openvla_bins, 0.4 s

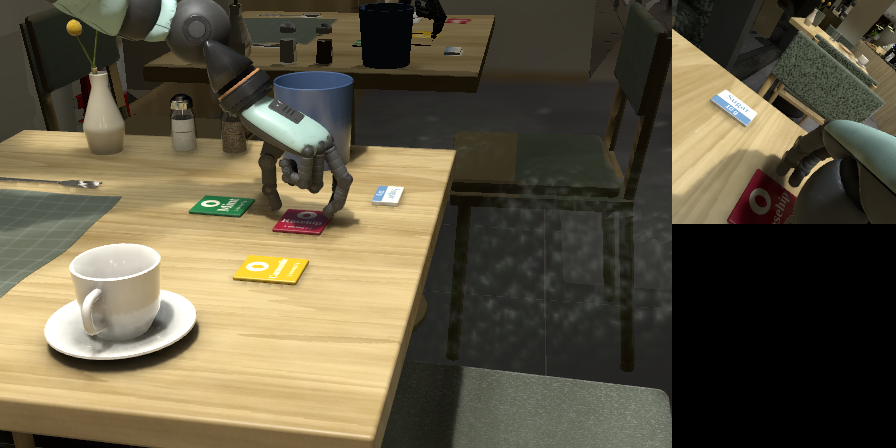R -40 -27 1123, 1 93 37, 98 6 -20, 54, tips 16 12 124, 24 83 126, 5 81 125, -11 41 63, -27 38 57. Camera 1170, -1 -93 -37

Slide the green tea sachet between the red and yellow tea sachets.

79 106 146 128 133 130 210 126 117 128 129 138 128 128 138 128 128 128 130 128 127 130
